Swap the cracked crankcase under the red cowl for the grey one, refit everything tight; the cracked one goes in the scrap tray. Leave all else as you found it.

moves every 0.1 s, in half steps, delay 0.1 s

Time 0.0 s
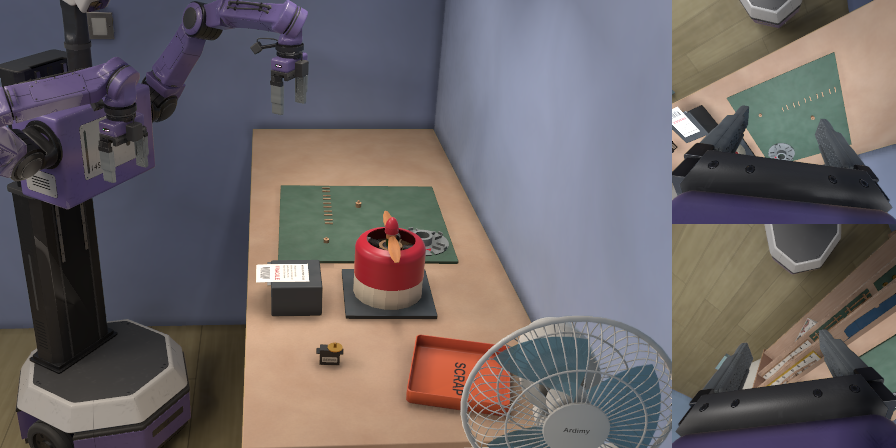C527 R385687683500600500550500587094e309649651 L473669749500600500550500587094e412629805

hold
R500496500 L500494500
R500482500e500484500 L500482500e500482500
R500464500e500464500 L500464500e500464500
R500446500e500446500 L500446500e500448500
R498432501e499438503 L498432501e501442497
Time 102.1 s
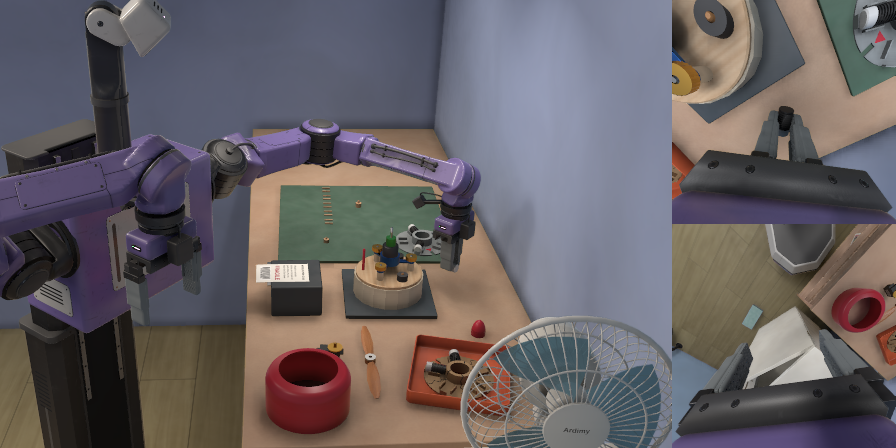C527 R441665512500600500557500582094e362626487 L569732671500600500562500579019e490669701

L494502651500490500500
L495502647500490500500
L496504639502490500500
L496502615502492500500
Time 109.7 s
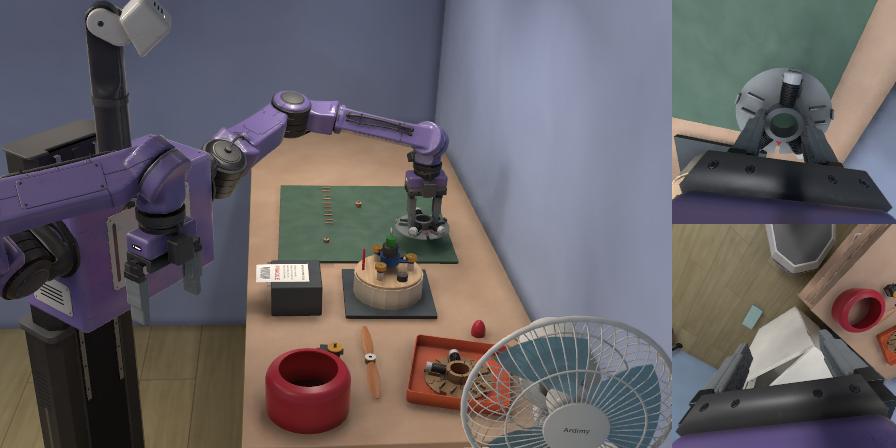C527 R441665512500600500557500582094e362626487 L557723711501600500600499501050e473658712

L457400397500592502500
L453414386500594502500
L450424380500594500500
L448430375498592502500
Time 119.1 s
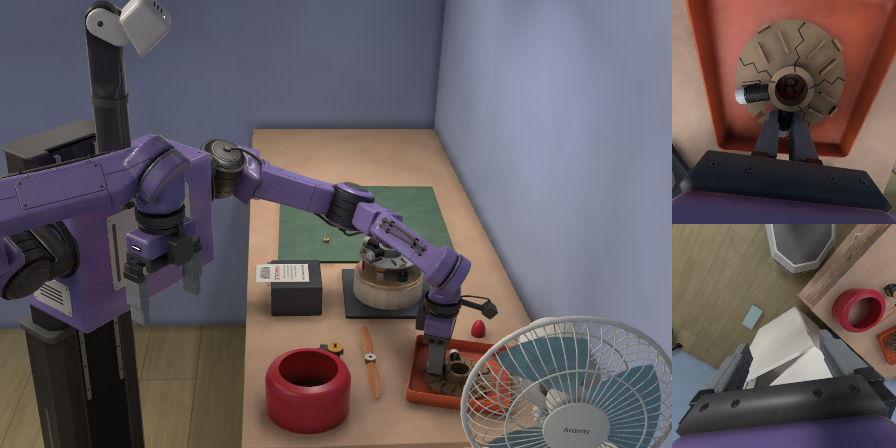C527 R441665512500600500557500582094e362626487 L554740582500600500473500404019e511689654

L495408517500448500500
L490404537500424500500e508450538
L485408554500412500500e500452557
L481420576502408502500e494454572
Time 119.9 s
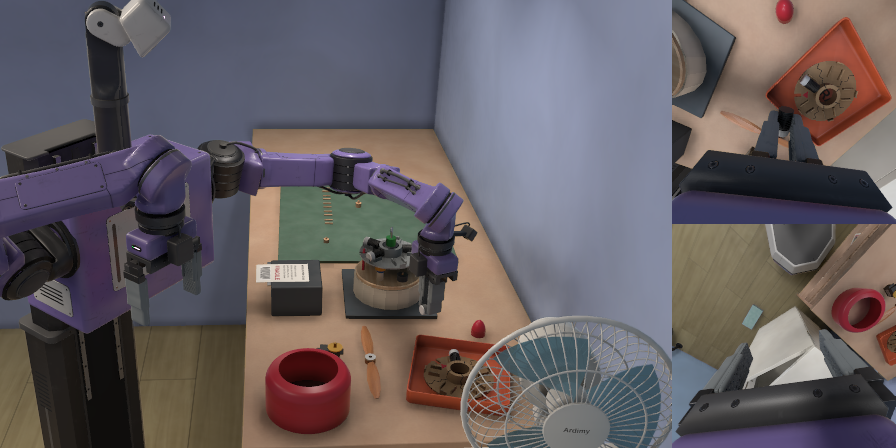C527 R441665512500600500557500582094e362626487 L549715601500600500555499417019e509674673

L471466609500404502500
L471470609502404502500
L471472609500404502500
L471474611502404502500
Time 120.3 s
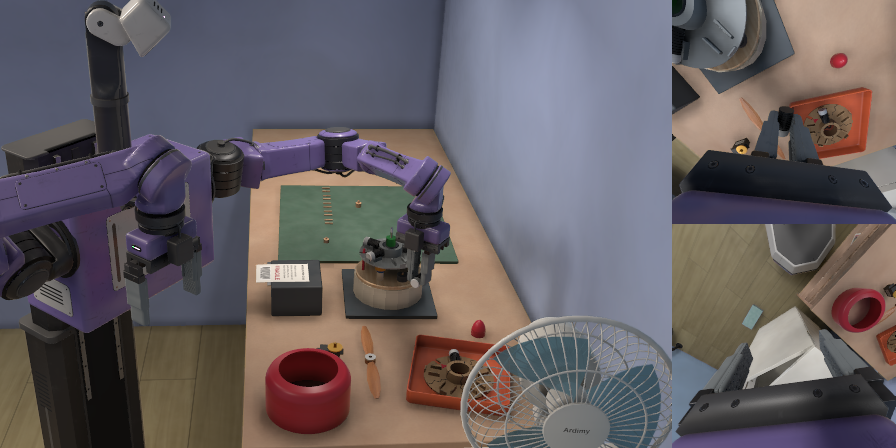C527 R441665512500600500557500582094e362626487 L545710618500600500590500456019e502669689

L471478611502404500500
L471482611502404500500
L471488607500408502500
L476498591500420502500
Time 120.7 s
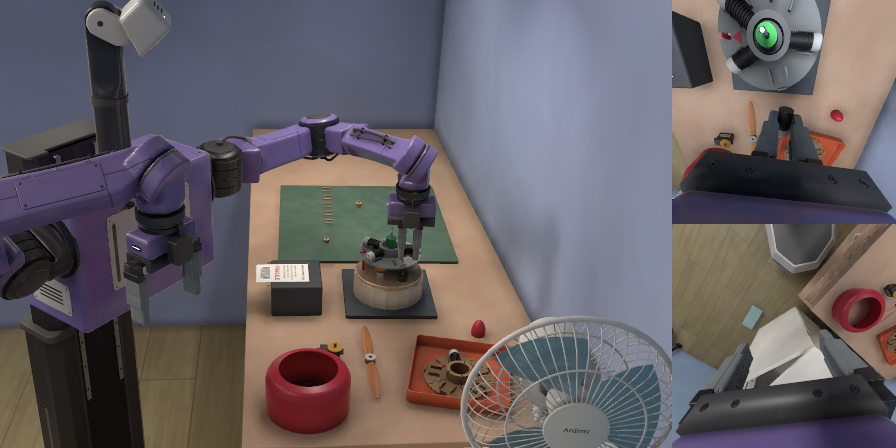C527 R441665512500600500557500582094e362626487 L540707635500600500600500506019e490666701

L482510570500436502500
L489512541502460500500
L495508519
hold
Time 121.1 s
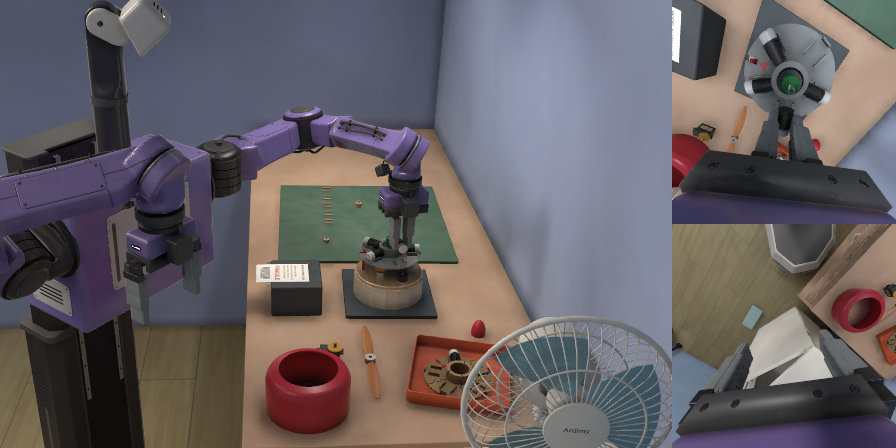C527 R441665512500600500557500582094e362626487 L538708644500600500594500534019e484666707

L500500502500498500500
hold
hold
L500514502
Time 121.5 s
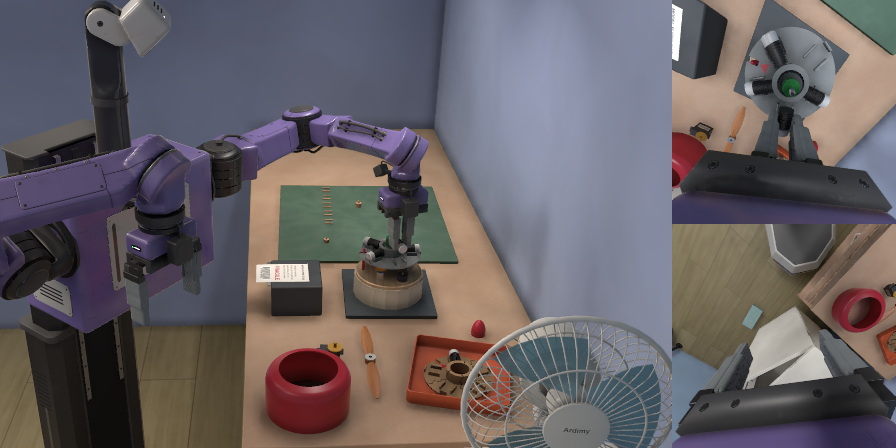C527 R441665512500600500557500582094e362626487 L538708644500600500594500535019e484666707

L500528502500498500500
L500536502
L500536500
L500530500
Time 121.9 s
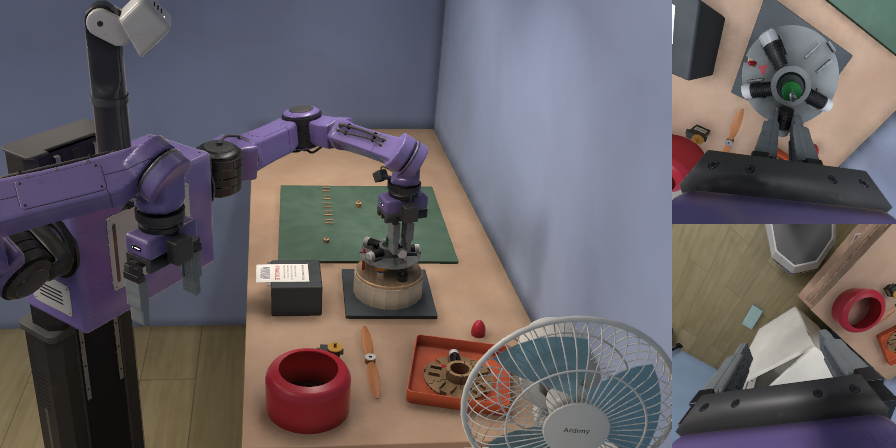C527 R441665512500600500557500582094e362626487 L538713644500600500593500536019e483666707

L500526500
L500518500
hold
hold
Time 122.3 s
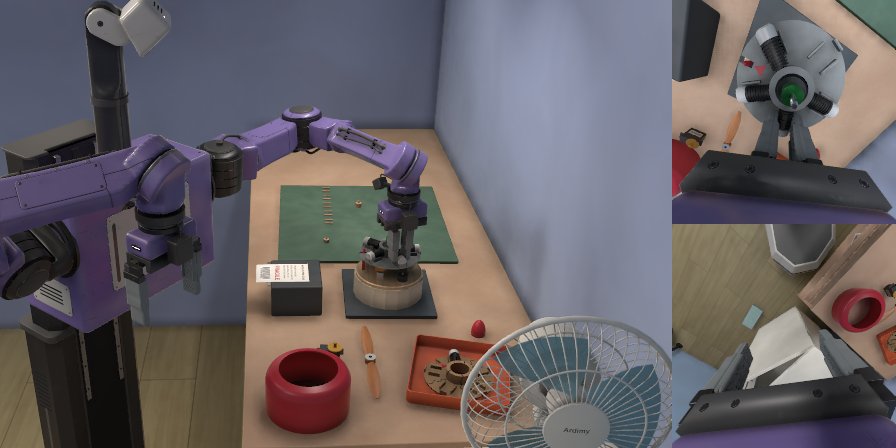C527 R441665512500600500557500582094e362626487 L538716644500600500593500536019e483666707

hold
hold
L500500500500500500514
hold
hold
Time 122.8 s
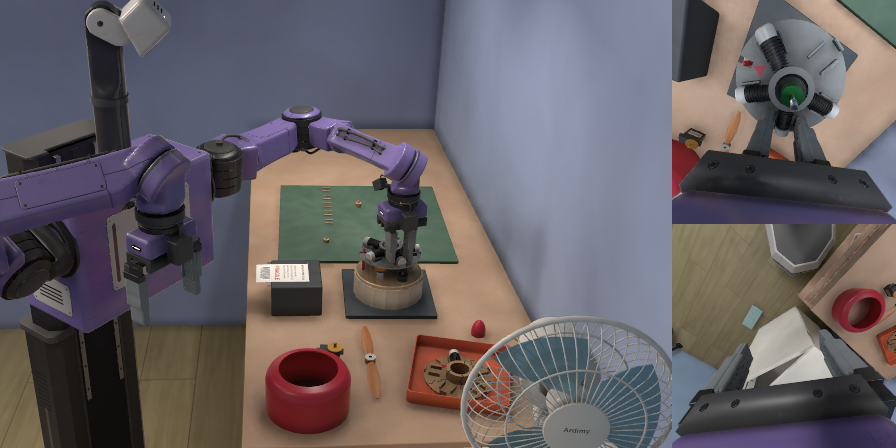C527 R441665512500600500557500582094e362626487 L538716644500600500593500536033e483666707

hold
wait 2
L500480500
L501464496500502500500
L510458479500504500500
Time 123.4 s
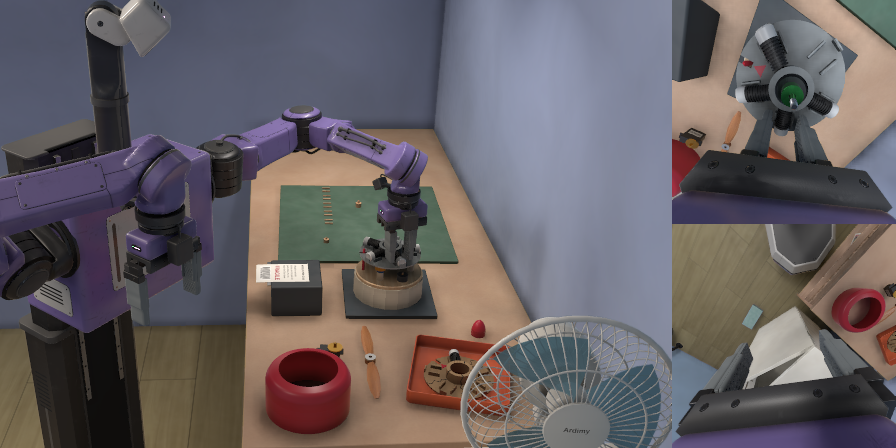C527 R441665512500600500557500582094e362626487 L538714644500600500593500536033e483666707

L522466455500508500500
L538486423500512500500
L550504397500516500497e584514423
Re500504500 L559522380500518500500e591522406
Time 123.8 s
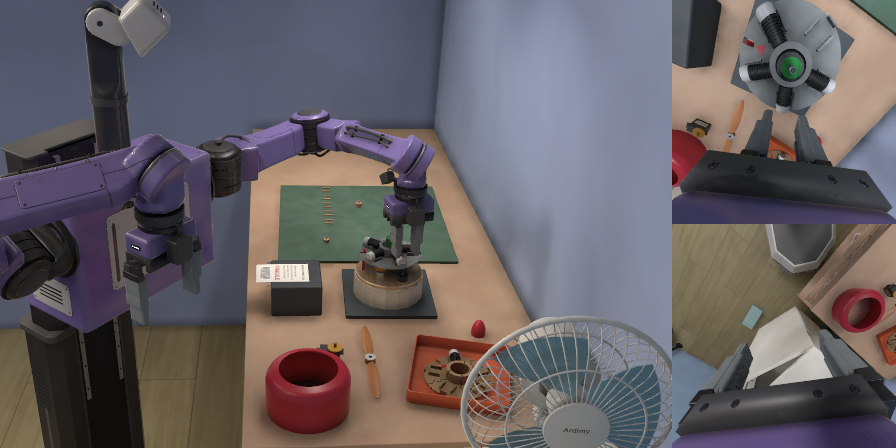C527 R441665512500600500557500582094e362626487 L543710635500600500595500530030e492667700

L563532373500520500500e587524395
L563540371500520500500e578528390
L561546372498520498500e568526386
L560552374498520498500e559530380
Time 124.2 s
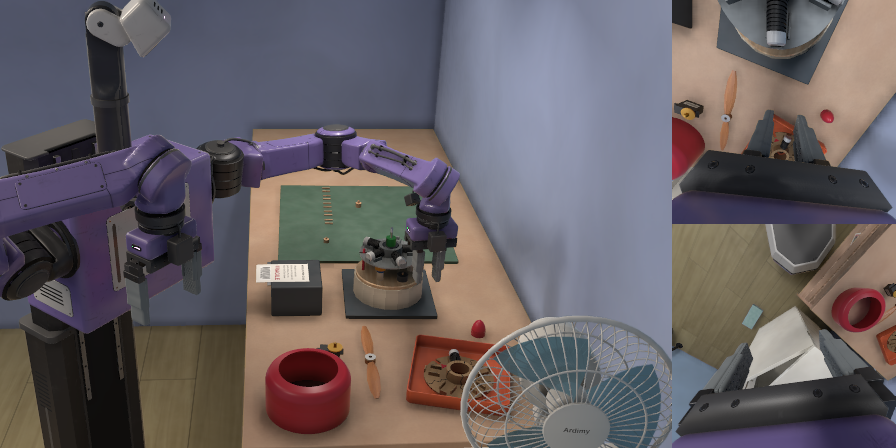C527 R441665512500600500557500582094e362626487 L553716615499600500598501520030e505671683

L558556378498520498500e547536380
L554566386498520498500
L548576399498518498500
L535574427500516498500
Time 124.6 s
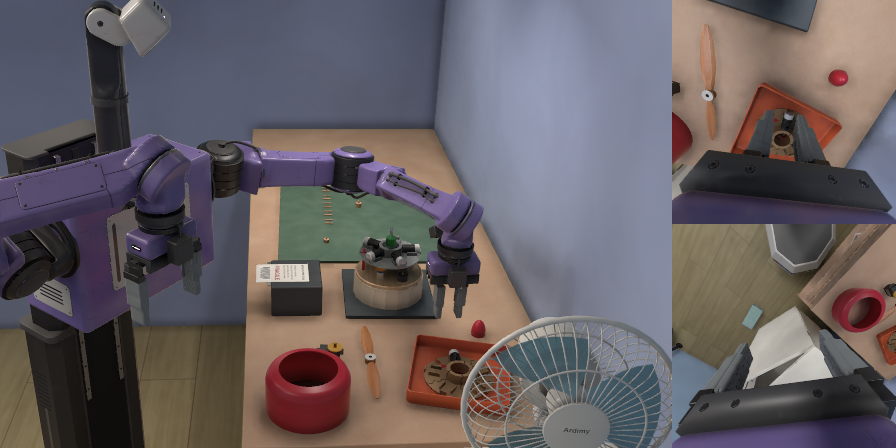C527 R441665512500600500557500582094e362626487 L562725596499600500600501509030e512676663

L522564455500512498500
L512542480
hold
hold
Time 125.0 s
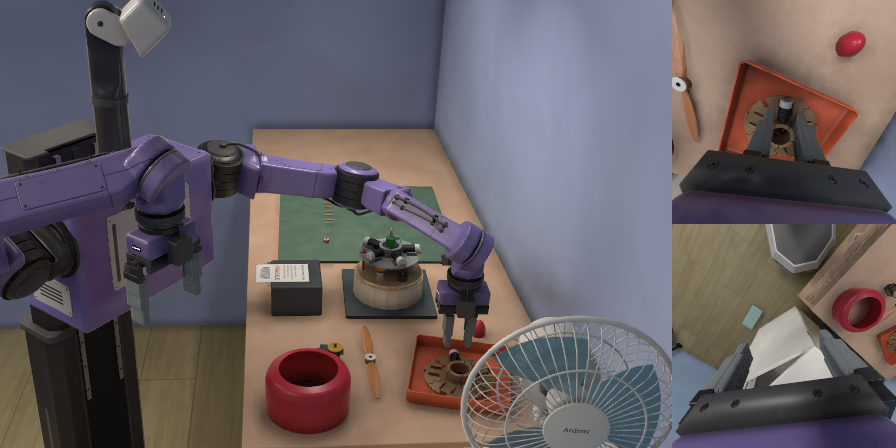C527 R441665512500600500557500582094e362626487 L565734591499600501600501504030e513679656

hold
hold
L500512500
L500524500
L500536502
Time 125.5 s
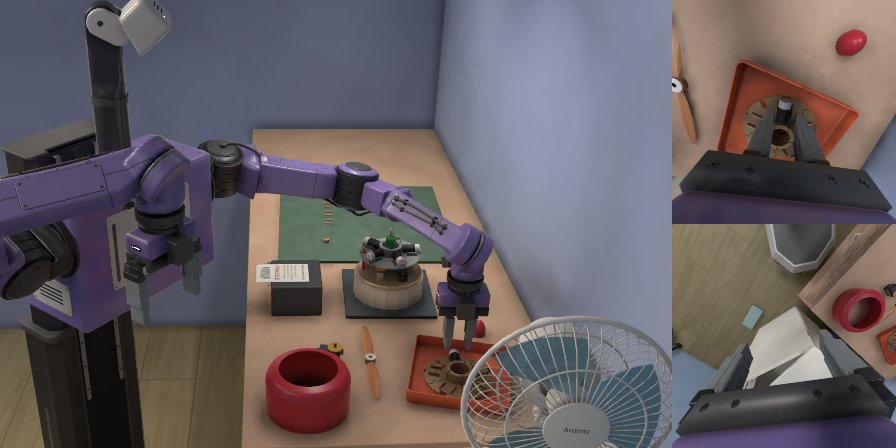C527 R441665512500600500557500582094e362626487 L565735591500600500600500504030e513680656

L500540500
L500536500
L498526500e496516499
L500514500
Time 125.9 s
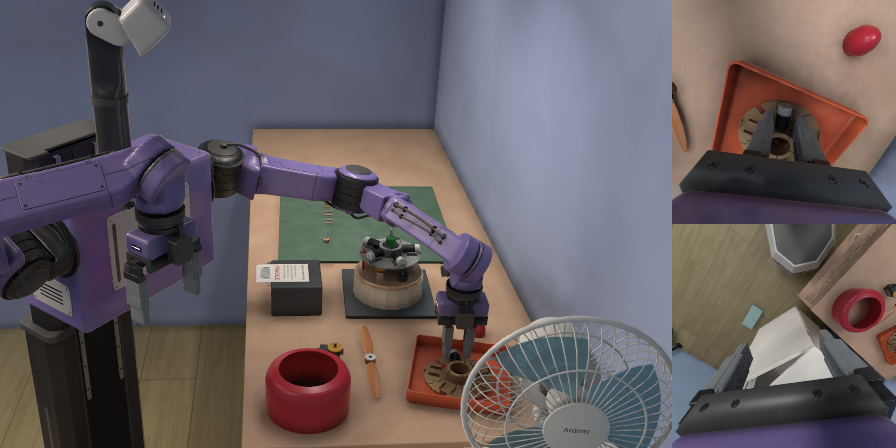C527 R441665512500600500557500582094e362626487 L565741591499600500600501504030e513682656

hold
hold
hold
hold
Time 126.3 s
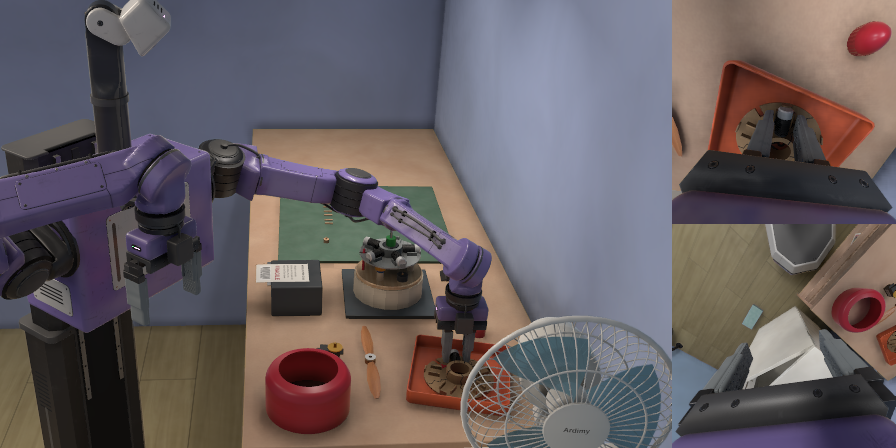C527 R441665512500600500557500582094e362626487 L565742591500600500600500504030e512683656

L500500500498500500485
hold
hold
hold
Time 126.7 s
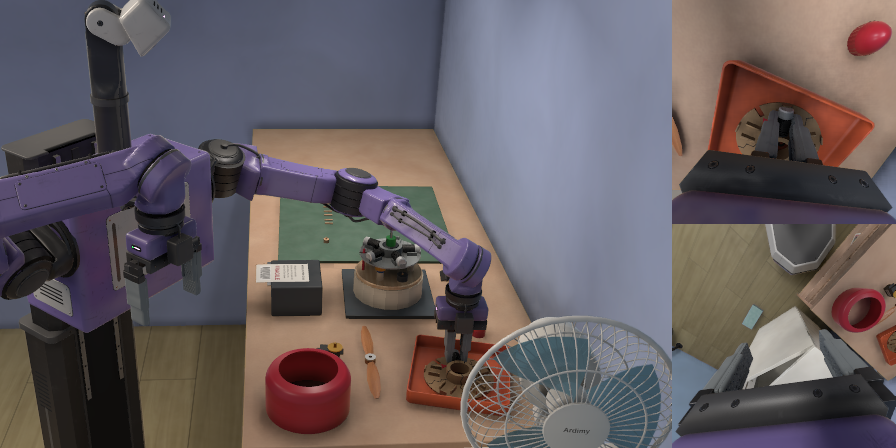C527 R441665512500600500557500582094e362626487 L565742591500600499600500504019e512683656

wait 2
L500480500
L497456504
L493432515500502500500
L486418534502504500500
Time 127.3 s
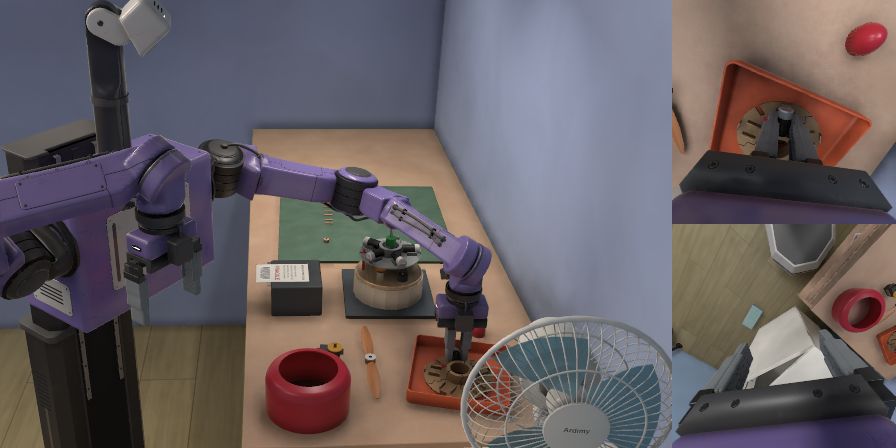C527 R441665512500600500557500582094e362626487 L565738591500600499600500504019e513680658

L477412563502508500500e490466569
L469410588500510500500e482466590
L461412607500512500500e472470605
L458416616500512502500
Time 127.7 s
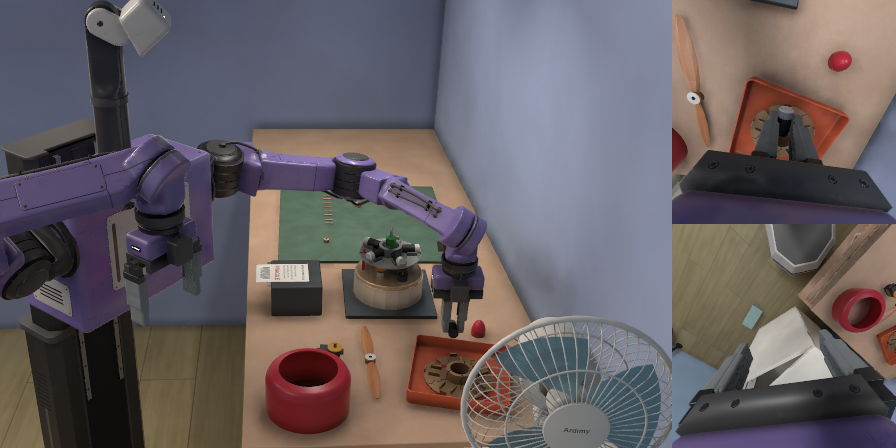C527 R441665512500600500557500582094e362626487 L561725600501600499600499500019e510675670

L455420620502514502500
L455422622502514502500
L453424622502514502500
L452424624502512502500
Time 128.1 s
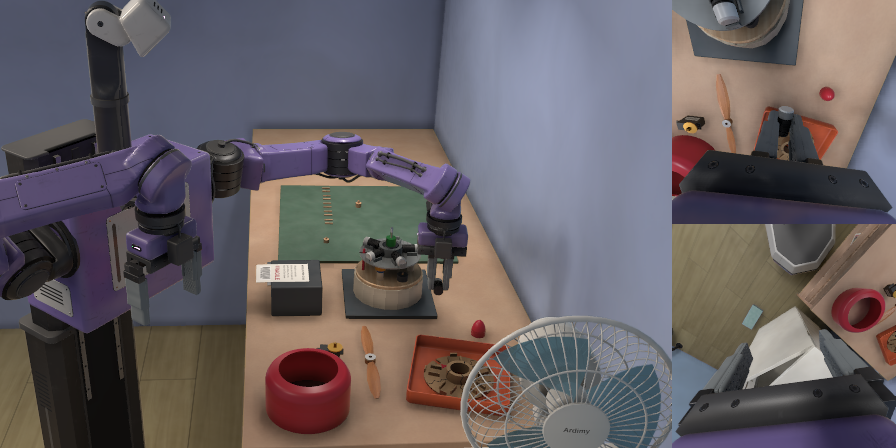C527 R441665512500600500557500582094e362626487 L554712619501600499600499493019e502669687

L454426624502512502500
L454426624502512502500
L454430626500514502500
L452438628500512500500
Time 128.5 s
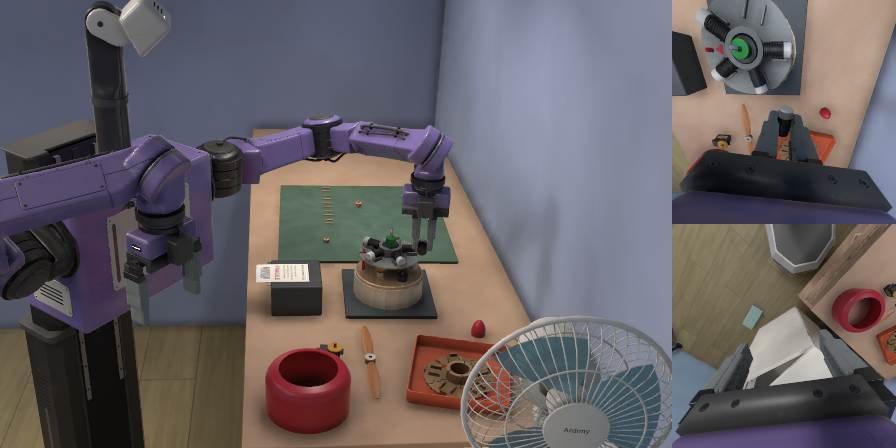C527 R441665512500600500557500582094e362626487 L547700639500600500599500486019e491666701

L452462628500512500500
L455492622502512500500e404488561
L462536601502512502500e414498552
L473570574502512502500e428502538
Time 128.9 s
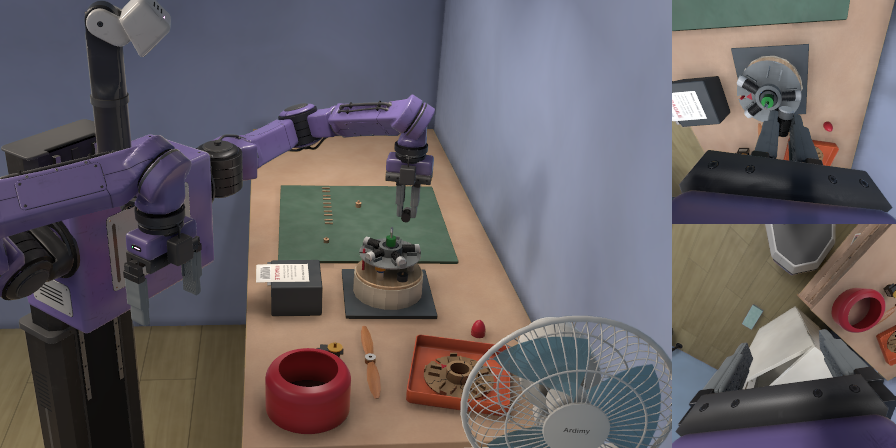C527 R441665512500600500557500582094e362626487 L540695658501600499598499479019e476664711

L484580544e449508526
L492572523500506500500e467506515
L496548510
hold
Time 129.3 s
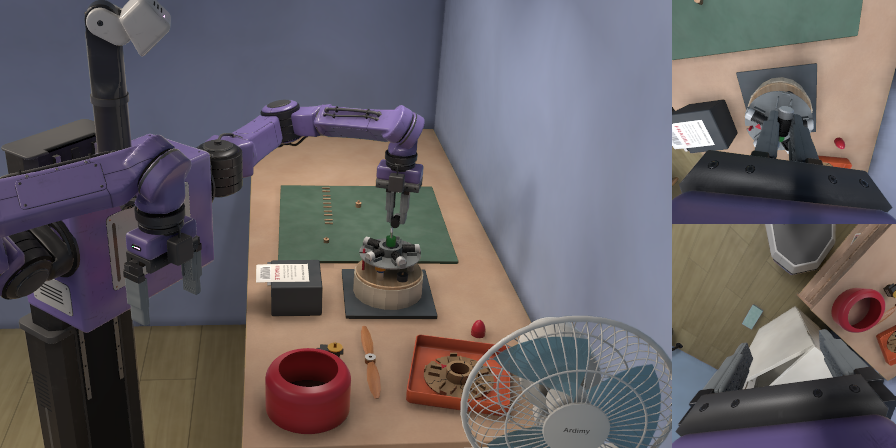C527 R441665512500600500557500582094e362626487 L537706666500600500597500475019e470665714

hold
hold
hold
L502514498500506500500
